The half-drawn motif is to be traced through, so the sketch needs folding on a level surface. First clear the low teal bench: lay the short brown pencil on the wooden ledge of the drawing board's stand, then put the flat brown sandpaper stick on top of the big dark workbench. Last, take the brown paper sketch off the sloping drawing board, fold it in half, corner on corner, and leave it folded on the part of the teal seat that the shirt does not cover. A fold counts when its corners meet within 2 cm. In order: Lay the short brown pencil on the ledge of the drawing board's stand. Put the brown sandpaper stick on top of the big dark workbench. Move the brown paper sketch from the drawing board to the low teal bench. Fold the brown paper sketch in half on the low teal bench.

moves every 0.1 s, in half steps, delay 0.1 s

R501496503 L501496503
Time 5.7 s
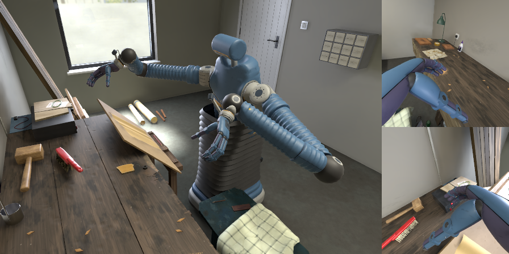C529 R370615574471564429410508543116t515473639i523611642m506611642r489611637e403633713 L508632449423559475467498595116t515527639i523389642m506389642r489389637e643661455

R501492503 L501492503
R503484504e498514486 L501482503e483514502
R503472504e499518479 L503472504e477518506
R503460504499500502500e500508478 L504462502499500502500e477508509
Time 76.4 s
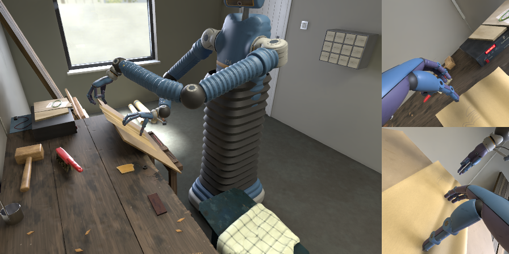C529 R407693586436566461443425466116t515472638i523611642m506611642r489612637e454657737 L372637565486598490584517551044t515488644i523429642m506428642r491469570e502606513

L493524493509500486500
L490534490514500478500e483496527
L493540490514500478500e481482521
Rm500500499 L501538494512500482500e487476512
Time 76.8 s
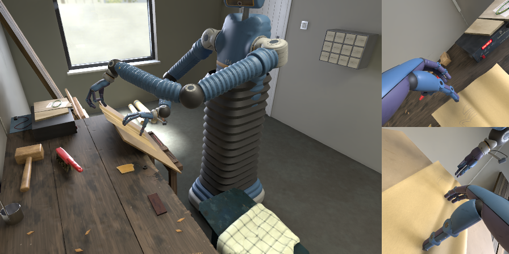C529 R407693586436566461444425466116t515472638i523611642m506612643r489612637e455657737 L370643564497600497586504552044t515488644i523429642m506428642r491469570e500606516

L511536502507500490500e492480503
Rt500502501 L517526507504500495500e498484497
Rm500499500 L523522511
L523520511
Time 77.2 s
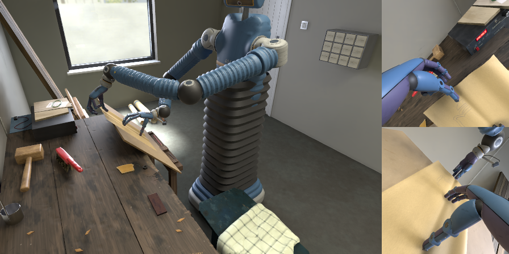C529 R407693586436566461443425466116t515472638i523611642m506612642r489612637e454657737 L372651565506600503585493552044t515488644i523429642m506428642r491469570e499602515

Rt501502501 L517514507
hold
hold
Rm500499501
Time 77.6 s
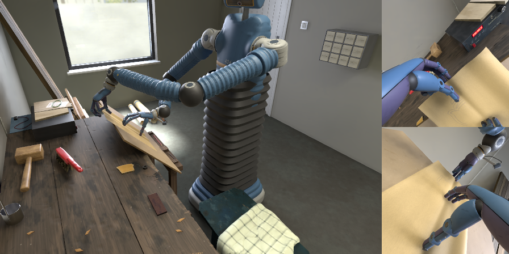C529 R407693586436566461443425466116t515472639i523611642m506611642r489612637e454657737 L375655567506600503585493551044t515488644i523429642m506428642r491469570e500604514

hold
Lt500496500i500503500m500503500
Lt500495500i500505500m500505500
Rt500502501 Lt500495500
Rm500499500 Lt500495500i500505500m500505500
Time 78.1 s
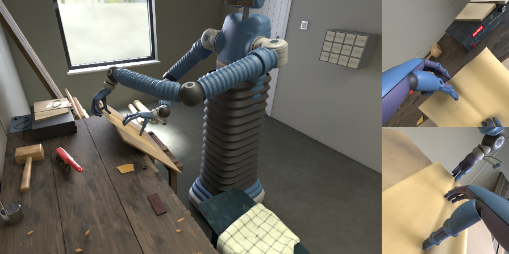C529 R407692586436566461443425466116t515473639i523611642m506611642r489612637e454657737 L375655566506600503585493551036t515483644i523432642m506432642r491469570e500604514

Lt500495500i500505500m500505500
Lt500495500i500505500
Lt499495500i500505500m500505500
Lt499495500i500505500m500505500
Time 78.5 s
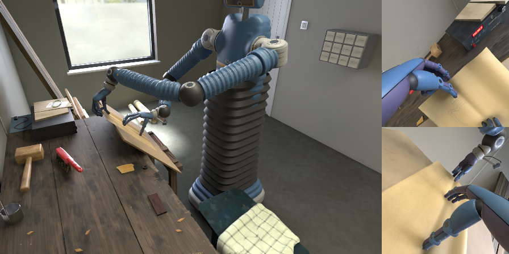C529 R407693586436566461443425466116t515473639i523611642m506611642r489612637e454657737 L375655566506600503585493551024t515477644i523438642m506437642r491469570e500604514

Lt500495500i500505500
Lt500496500i500505500m500505500
Lt500496499i500505500m500505500
Rm500498500 Lt500496499i500505500m500505500
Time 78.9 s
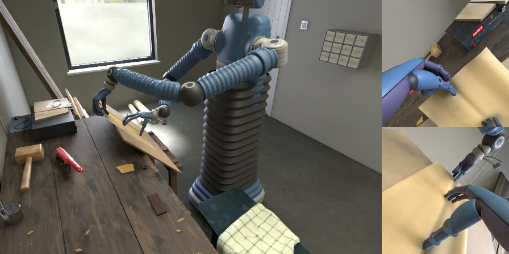C529 R407693586436566461443425466116t515473639i523611642m506611642r489612637e454657737 L375655566506600503585493551013t515472644i524445642m506443642r491469570e500604514

Lt500496499i500505500m500505500
Lt500495499i500505500m500505500
Rt500503501 Lt500495499i500505500m500505500
Lt500495499i500505500m500505500
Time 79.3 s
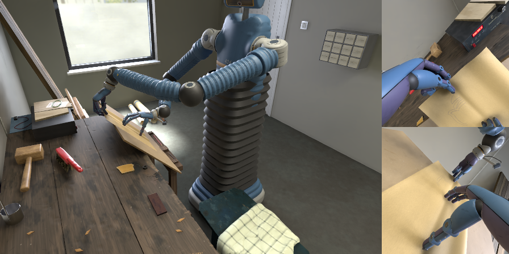C529 R407693586436566461443425466116t515473639i523611642m506611642r489612637e454657737 L375655566506600503585493551000t515465644i524450642m506450642r491469570e500604514

Lt500495499i500506500m500505500
Lt500499500i500507499m500506500
Li499505499m500501499
Rt500501500 Lt500494500i498504498m500503498r500500499
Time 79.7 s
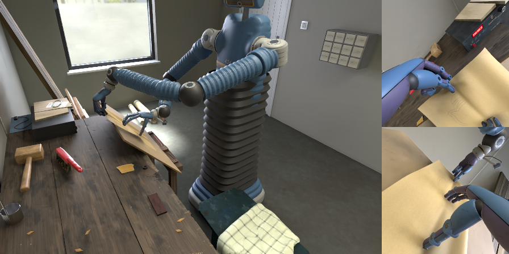C529 R407693586436566461443425466116t515474639i523611642m506611642r489612637e454657737 L375655566506600503585493551000t515465643i525454644m506452643r491469570e500604514

Rm500500501 Lt500490499i498504497m500504497r500500496
hold
Lr500500496
Rt500501501 Lr500499496
Rt500502501
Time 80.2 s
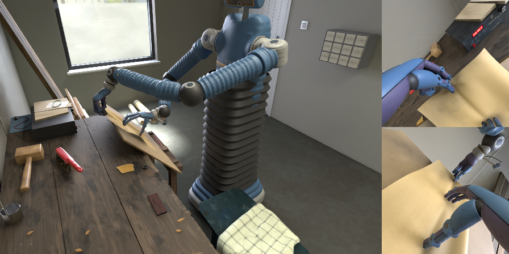C529 R407692586436566461443425466116t515475639i523611642m506610642r489612637e454657737 L375655566506600503585493551000t515465643i525454643m507452643r491469566e500604514

Rt500503501 Lr500499497
R500498500t500503501 Lr500499497
Lr500499497
R502496499m500500499 Lr500499498
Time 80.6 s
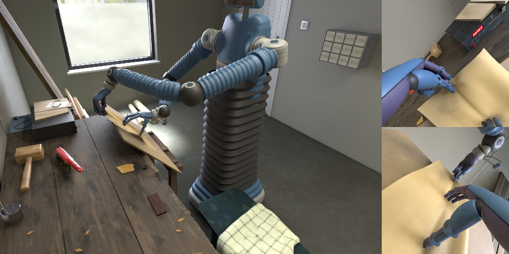C529 R407692586436566461443425466116t515475639i523611642m506611643r489612637e454657737 L375655566506600503585493551000t515465643i525454643m507452643r491467562e500604514

Rt500503501 Lr500498498
hold
R500498500t500502501
hold
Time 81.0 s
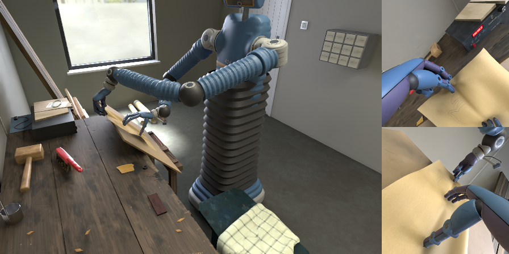C529 R407692586436566461443425466116t515477640i523611642m506611642r489612637e454657737 L375655566506600503585493551000t515465643i525454643m507452643r491465559e500604514

R502496499t500501500
hold
Rt500499500
R502498499
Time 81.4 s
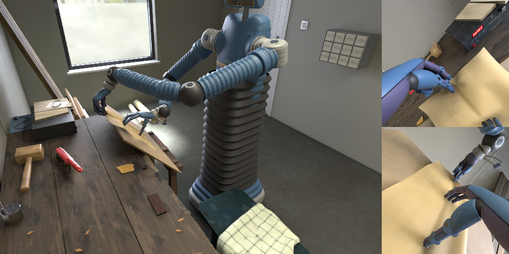C529 R407692586436566461443425466116t515476640i523611642m506611642r489612637e454657737 L375655566506600503585493551000t515465643i525454643m507452643r491465559e500604514

hold
Rt500501500
hold
hold
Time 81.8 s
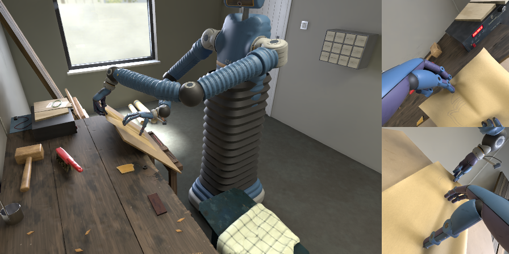C529 R407692586436566461443425466116t515475640i523611642m506611642r489612637e454657737 L375655566506600503585493551000t515465643i525454643m507452643r491465559e500604514

hold
hold
Rt501502501
hold
Rt501503501
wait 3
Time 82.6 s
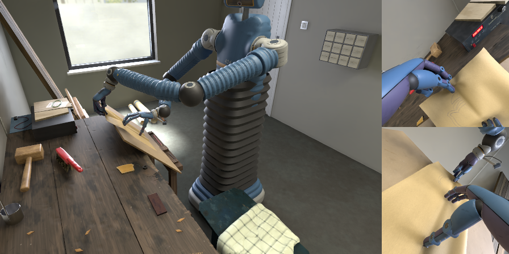C529 R407693586436566461443425466116t516477640i523611642m506611642r489612637e454657737 L375655566506600503585493551000t515465643i525454643m507452643r491465559e500604514

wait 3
Rt500502501
hold
hold
R500498500
hold
Rt500501500
hold
R502496499t499500500
R502496499
hold
hold
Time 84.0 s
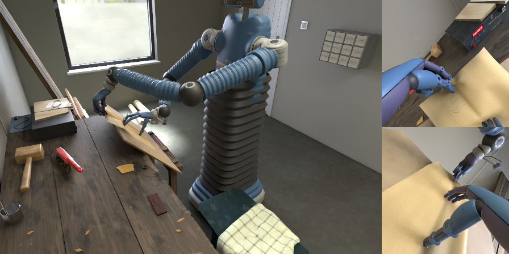C529 R407692586436566461443425466116t516476640i523611642m506611642r489612637e454657737 L375655566506600503585493551000t515465643i525454643m507452643r491465559e500604514

Rt500501500
hold
Rt500500499
hold
R502498499
hold
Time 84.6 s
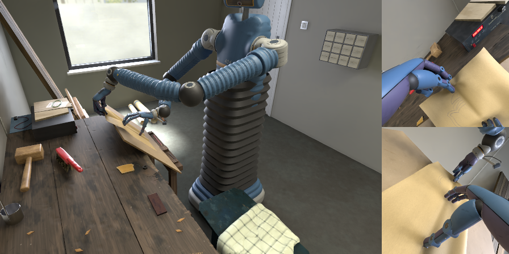C529 R407692586436566461443425466116t516476639i523611642m506611642r489612637e454657737 L375655566506600503585493551000t515465643i525454643m507452643r491465559e500604514

Rt500502501
hold
Rt500503501
hold
R499496498t500502501
Rt500502501
hold
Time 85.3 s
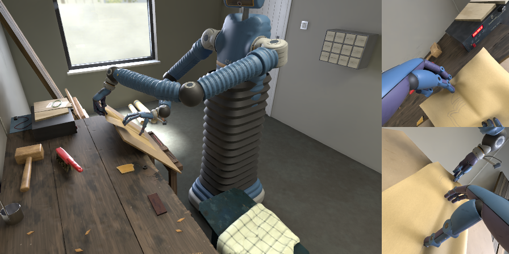C529 R407693586436566461443425466116t516477640i523611642m506611642r489612637e454657737 L375655566506600503585493552000t515465643i525454643m507452643r491465559e500604514

R502498499
hold
hold
Rt500501500
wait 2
Rt501500500
Rt501500500
Rt501500500
Rt500501500
hold
Rt500501500
hold
Rt500501501
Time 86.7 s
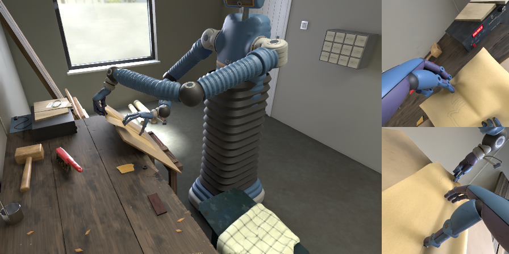C529 R407693586436566461443425466116t516477639i523611642m506611642r489612637e454657737 L375655566506600503585493552000t515465643i525454643m507452643r491465559e500604514

hold
Rt500502501
Rt501503501
Rt501502500
R499498498t501501500
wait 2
R502496499
